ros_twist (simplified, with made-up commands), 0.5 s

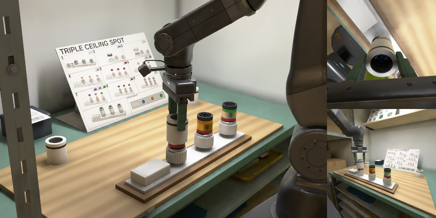R 405 89 159, 0 0 -100, 91 -42 0, 55. Base. Camera -293 792 574, 68 -64 -36, -68 -73 1

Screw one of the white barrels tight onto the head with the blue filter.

twist: {linear: {x: 0.000, y: 0.000, z: -0.042}, angular: {x: 0.00, y: 0.00, z: 0.00}}
gripper: {position: 0.044}
cmd_vel: {linear: {x: 0.000, y: 0.000}, angular: {z: 0.000}}
